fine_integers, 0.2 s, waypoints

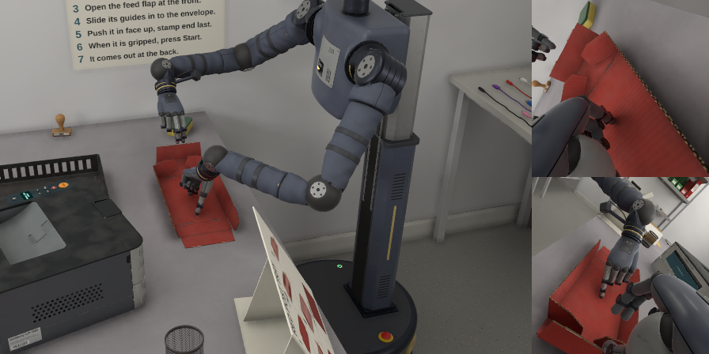R 504 -193 118, 0 26 -97, 1 97 26, 32, tips 15 23 124, 24 69 125, 6 71 125, -10 40 66, -22 39 59. L 501 12 13, 28 0 -96, 3 100 1, 61, tips 11 4 125, 11 -100 125, 6 -44 73, -10 -41 65, -21 -40 59. Base. Camera 894 1785 1176, -28 -81 -51, -95 31 3
50377,-19321,11806,-86,-31141,-4125,3216,1499,2279,12401,2357,6933,12509,619,7057,12496,-959,4034,6562,-2155,3894,5922,50131,1197,1267,469,28591,109,6120,1110,437,12482,1068,-9981,12489,637,-4384,7319,-972,-4079,6505,-2095,-3959,5881,0,0,0

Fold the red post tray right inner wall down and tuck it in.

50627,-21142,11661,-89,-30808,-6044,3181,1499,2279,12501,2357,7133,12509,619,7157,12496,-968,4040,6535,-2142,3893,5893,50027,1492,-501,520,28783,721,6321,1506,658,12508,1473,-10059,12569,638,-4387,7332,-975,-4080,6521,-2067,-3961,5883,-3,-1,-2
